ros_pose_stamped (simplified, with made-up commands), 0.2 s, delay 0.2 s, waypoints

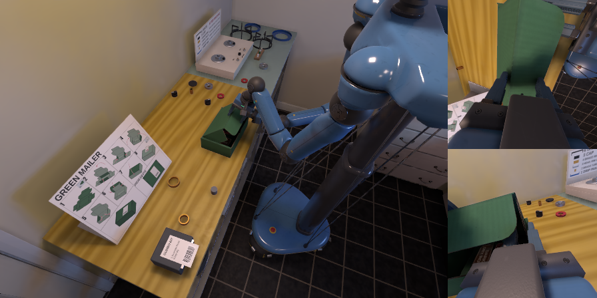R 484 -117 125, 99 -7 -7, -7 -100 -6, 24. L 480 7 188, 34 0 -94, -94 2 -34, 61. Base. Camera 224 821 1003, 22 -58 -79, -92 -39 3
right_pose: {position: {x: 0.4836, y: -0.1167, z: 0.1247}, orientation: {x: 0.731, y: -0.047, z: 0.681, w: 0.004}}
right_gripper: {position: 0.0241}
left_pose: {position: {x: 0.4798, y: 0.0074, z: 0.1876}, orientation: {x: -0.690, y: 0.703, z: -0.121, w: 0.124}}
left_gripper: {position: 0.0608}
base: {forward: 0.0000, left: 0.0000, turn_left: 0.000}

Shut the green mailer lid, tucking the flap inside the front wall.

right_pose: {position: {x: 0.4449, y: -0.1323, z: 0.1273}, orientation: {x: 0.769, y: -0.033, z: 0.639, w: -0.010}}
right_gripper: {position: 0.0291}
left_pose: {position: {x: 0.4794, y: 0.0078, z: 0.1876}, orientation: {x: -0.689, y: 0.703, z: -0.122, w: 0.127}}
left_gripper: {position: 0.0602}
base: {forward: -0.0002, left: -0.0005, turn_left: 0.000}
